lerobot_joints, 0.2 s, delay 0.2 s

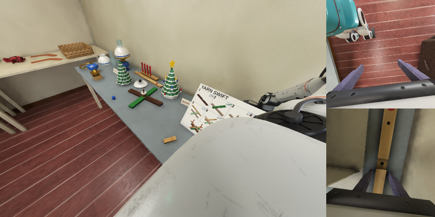R joints 63 110 -125 69 -46 42 -62, 36 -734 15, 0 0 -100, -6 -100 0, 60. L joints 3 131 16 128 134 -79 38, 300 299 361, 0 0 -100, 0 100 0, 128. Torso joints 392. Base. Head -46 43. Camera 128 -59 607, 51 -52 -68, -72 -70 0
{"right_j1.pos": 62.5, "right_j2.pos": 110.2, "right_j3.pos": -125.0, "right_j4.pos": 68.7, "right_j5.pos": -46.2, "right_j6.pos": 41.9, "right_j7.pos": -62.0, "right_grip.pos": 47, "left_j1.pos": 3.2, "left_j2.pos": 130.9, "left_j3.pos": 16.0, "left_j4.pos": 127.9, "left_j5.pos": 133.6, "left_j6.pos": -78.7, "left_j7.pos": 38.2, "left_grip.pos": 100, "t1.pos": 392.3, "forward.pos": 0.0, "left.pos": 0.0, "turn_left.pos": 0.0, "pan.pos": -45.8, "tilt.pos": 43.1}

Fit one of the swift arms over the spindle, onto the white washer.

{"right_j1.pos": 62.5, "right_j2.pos": 110.2, "right_j3.pos": -125.0, "right_j4.pos": 68.7, "right_j5.pos": -46.2, "right_j6.pos": 41.9, "right_j7.pos": -62.1, "right_grip.pos": 20, "left_j1.pos": 3.2, "left_j2.pos": 130.9, "left_j3.pos": 16.0, "left_j4.pos": 127.9, "left_j5.pos": 133.6, "left_j6.pos": -78.7, "left_j7.pos": 38.2, "left_grip.pos": 100, "t1.pos": 392.3, "forward.pos": 0.2, "left.pos": 0.0, "turn_left.pos": 0.0, "pan.pos": -45.8, "tilt.pos": 43.1}
